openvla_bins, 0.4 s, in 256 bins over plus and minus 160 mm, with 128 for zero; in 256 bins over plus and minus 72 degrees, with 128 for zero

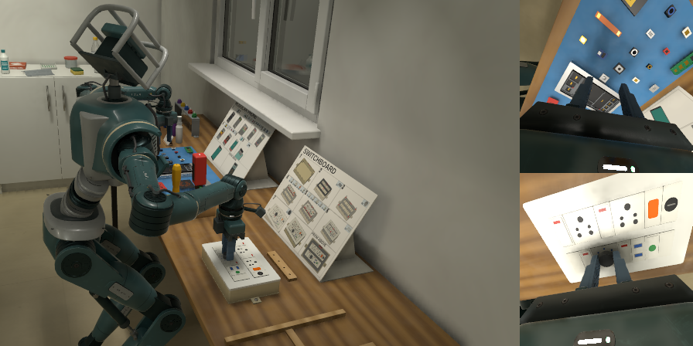R -92 229 1376, -9 92 38, 41 39 -83, 25. L -412 -141 2060, -8 92 38, 65 -24 72, 48. Base. Camera 814, 9 -92 -38

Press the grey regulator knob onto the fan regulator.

128 129 129 128 128 128 32 128 128 128 128 128 128 111 128 128 128
